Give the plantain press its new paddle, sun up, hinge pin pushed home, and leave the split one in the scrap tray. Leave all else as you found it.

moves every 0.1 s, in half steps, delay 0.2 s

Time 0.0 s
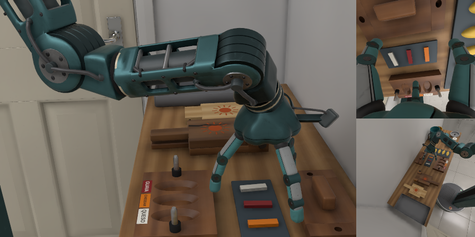C523 R531595401503600499437501423148t500416653i573542653m427542653e457541411

hold
R497490499503504497500t500506500i495497500m505497500
R492476497507510492500t500512500i490494500m510494500
R486466493511516486500t500511500i490494500m510494500
R481460491516520482500t500508500i491495500m509495500
R475462489518524481500t500506500i491495500m509495500
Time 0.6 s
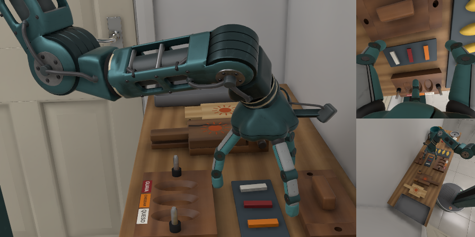C523 R531592400507600502433506426133t500425653i565537653m435537653e455542411

R472470487519526480500t500505500i491495500m509495500
R469480486519526478500t500506500i492496500m508496500
R467486486519524478500t500507500i497498500m503498500
R467490486519524478500i501500500m499500500
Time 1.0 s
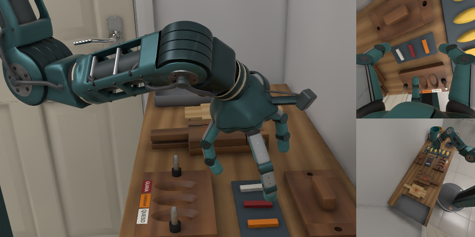C523 R526584398523596512424526441111t500433653i554531653m446531653e444546412

R467492486519526478500t500506500i487492499m513492499
R465492485517526479500t500498500i498499500m502499500
R465492487518524481500t500500499i499499500m501499500
R468494488518522481500t500501500i505503500m495503500
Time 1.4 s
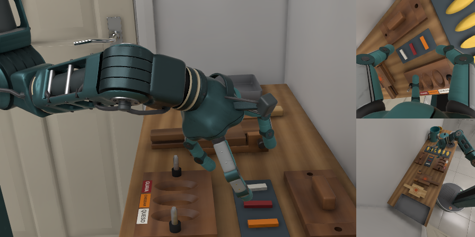C523 R519582396542589519420546461094t500441653i546527653m454527653e431549417

R473496488514520483500t500503500
R480496490511516486500
R486496493509512491500
R492500497505506496500
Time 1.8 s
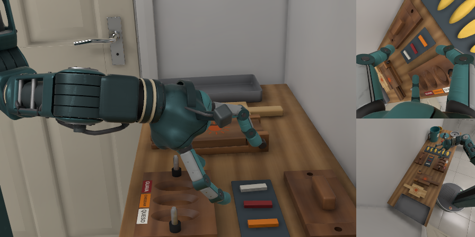C523 R513580393557580521423560479099t500441653i550529653m450529653e421550424

R497500499
hold
hold
B500500501
B503500509
